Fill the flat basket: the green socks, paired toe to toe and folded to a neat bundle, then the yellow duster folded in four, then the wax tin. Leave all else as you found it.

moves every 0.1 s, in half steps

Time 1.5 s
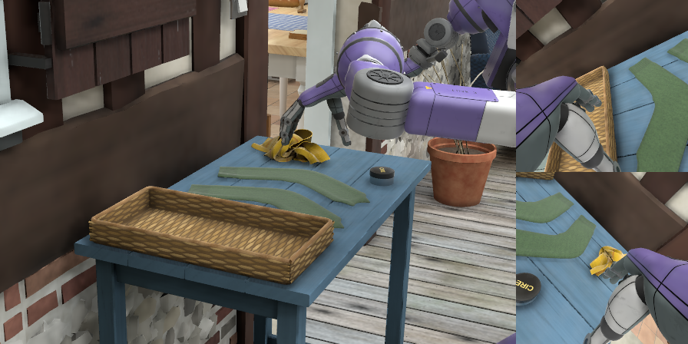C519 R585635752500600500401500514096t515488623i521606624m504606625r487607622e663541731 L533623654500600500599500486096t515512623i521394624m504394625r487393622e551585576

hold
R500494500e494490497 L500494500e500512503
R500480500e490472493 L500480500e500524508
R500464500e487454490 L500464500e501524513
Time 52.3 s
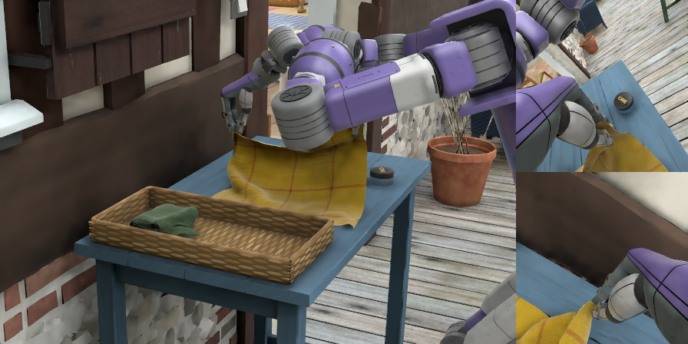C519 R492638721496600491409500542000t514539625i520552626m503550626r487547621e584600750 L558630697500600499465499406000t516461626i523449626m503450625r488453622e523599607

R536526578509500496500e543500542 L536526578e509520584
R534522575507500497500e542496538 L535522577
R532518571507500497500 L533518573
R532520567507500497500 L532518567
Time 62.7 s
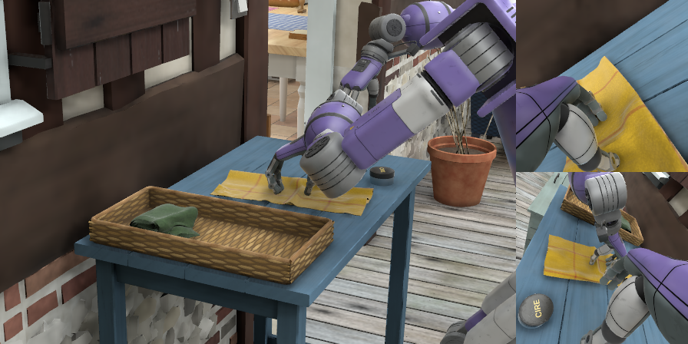C519 R564634735500600500428500431076t515501624i521592625m504592625r487593622e649581776 L524666701499600501595502468048t514488624i521425625m504424625r487425622e538624617

Lt501495500i500505500m500505500r500505500
Lt501495500i500505500m500505500r500505500
Lt501495500i500505500m500505500r500505500
Lt501494500i500505500m500505500r500505500
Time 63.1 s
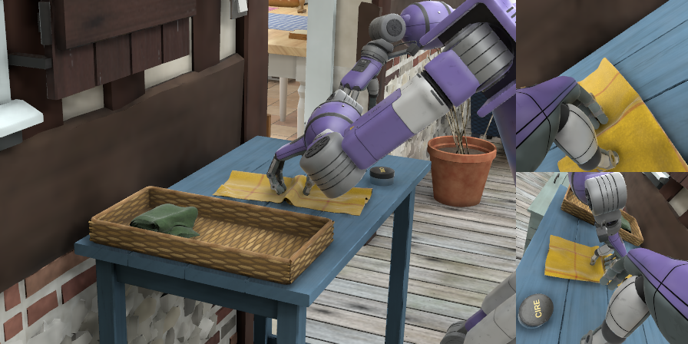C519 R564634735500600500428500431076t515501624i521592625m504592625r487593622e649581776 L524665701499600501595502468039t515485624i521431625m504431625r487431622e538624617

Li500505500m500505500r500505500
Lt500494500i500505500m500505500r500505500
Lt500494500i500505500m500505500r500505500
Lt500494500i500505500m500505500r500505500
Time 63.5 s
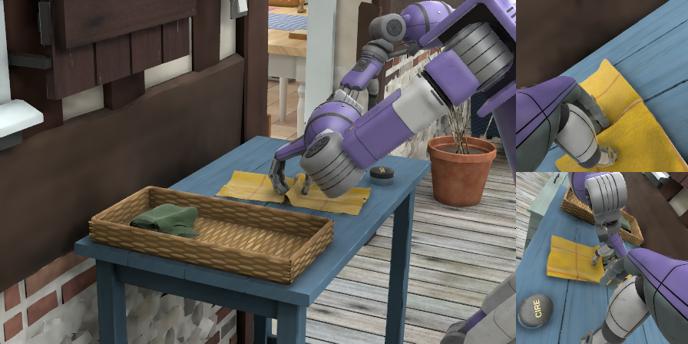C519 R564634735500600500428500431076t515501624i521592625m504592625r487593622e649581776 L524665701499600501595502468029t514480624i521437625m504437625r487438622e538624617

Lt500494500i500505500m500505500r500506500
Lt501494500i500505500m500505500r500506500
Lt501493500i500506500m500505500r500506500
Lt501493500i500506500m500505500r500506500
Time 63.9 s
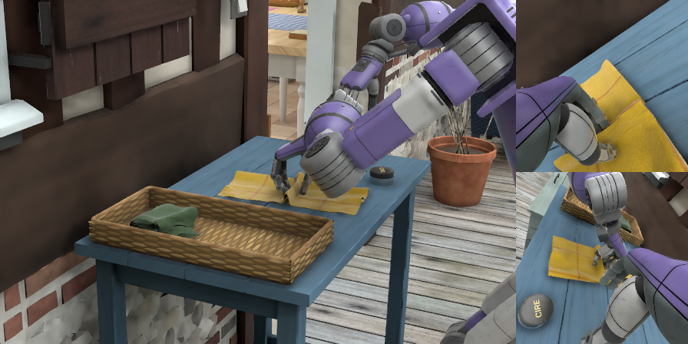C519 R564634735500600500428500431076t515501624i521592625m504592625r487593622e649581776 L524665701499600501595502468019t515476625i521442626m504443625r487445622e538624617

Lt500492500i500507500m500505500r500506500
Lt500492500i500507500m500505500r500506500
Lt500491499i500508498m500505500r500505500
Lt500491499i500508498m500506500
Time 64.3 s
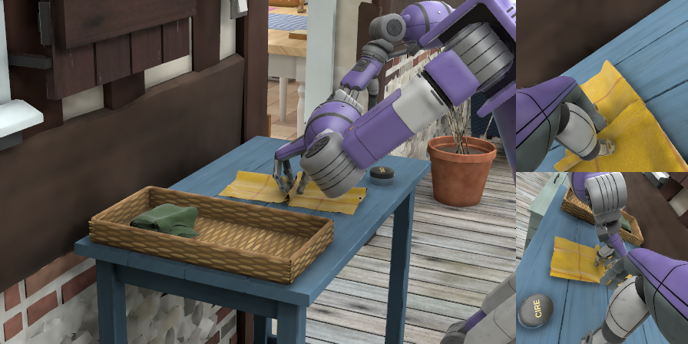C519 R564634735500600500428500431076t515501624i521592625m504592625r487593622e649581776 L524665701498600501595502468007t514471625i521450626m504448626r487451622e538624617

Lt501491499m500506500
Lt501493498i500502499m500501499
Lt501486496i499507497m500503498
Lt502480493i499511495m501504497
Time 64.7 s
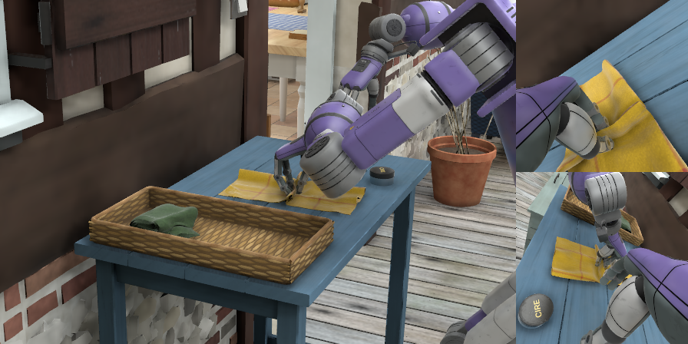C519 R564634735500600500428500431076t515501624i521592625m504592625r487593622e649581776 L524665701498600501595502468001t515467625i521451625m504451625r487453622e538624617

Lt502480493i499512495m501505497
hold
hold
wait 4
L502502499
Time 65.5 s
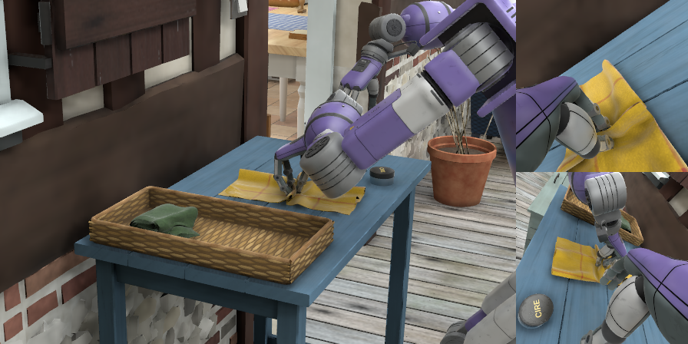C519 R564634735500600500428500431076t515501624i521592625m504592625r487593622e649581776 L524665701498600501595502468000t515466624i523452625m504451625r487453622e538624617

L502492499
L502474499
L501448497
L503428497
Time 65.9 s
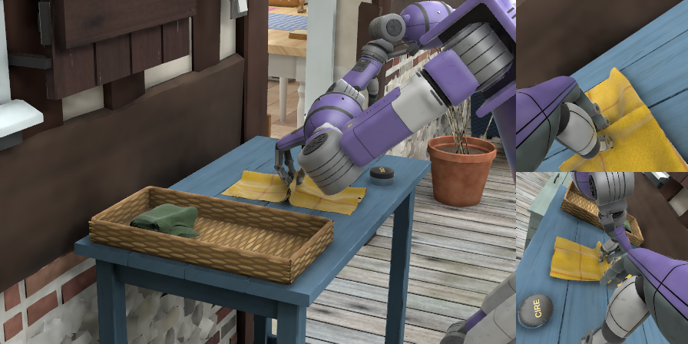C519 R564634735500600500428500431076t515501624i521592625m504592625r487593622e649581776 L524658700498600501595502468000t515466624i523452625m504451625r487453622e537623618

L502416495e478470510
L505412496e476464515
L504412494
L503412492499502498500
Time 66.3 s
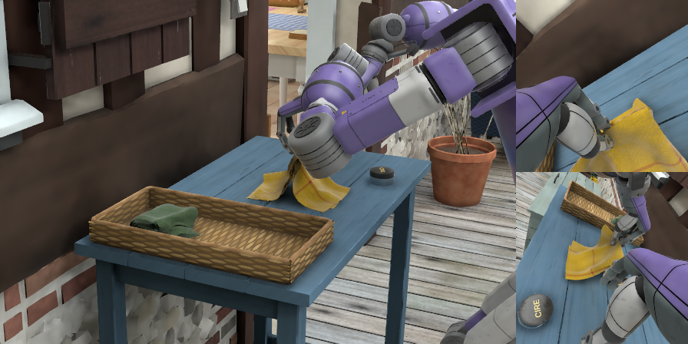C519 R564634735500600500428500431076t515501624i521592625m504592625r487593622e649581776 L525638699498600501595502468000t515466624i523452625m504451625r487453622e532616621

L503416483498504495500e473454508
L505418472496504491500e460428494
R500500500 L504424456493506484500e455414472
L504428441490510478500e459408453
